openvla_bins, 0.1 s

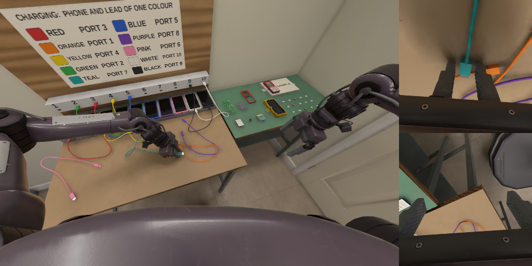R 358 31 542, -25 53 81, -12 82 -57, 110. L -110 102 687, 39 52 76, 0 -82 57, 26. Base. Head 0 55. Camera 640, 0 -57 -82

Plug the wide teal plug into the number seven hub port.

128 128 128 128 128 128 255 128 128 128 128 129 128 0 128 128 128 128 128
